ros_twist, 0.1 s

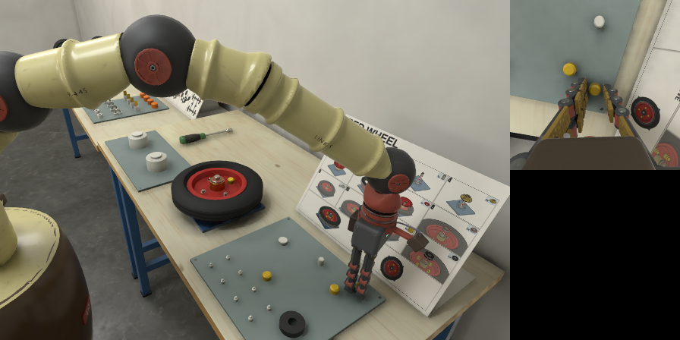R 796 -112 25, 0 0 -100, 78 63 0, 28. Base. Camera 461 -579 612, 18 84 -52, 98 -19 3

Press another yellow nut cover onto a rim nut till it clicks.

twist: {linear: {x: 0.000, y: 0.000, z: 0.000}, angular: {x: 0.00, y: 0.00, z: 0.00}}
gripper: {position: 0.011}
cmd_vel: {linear: {x: 0.000, y: 0.000}, angular: {z: 0.00}}
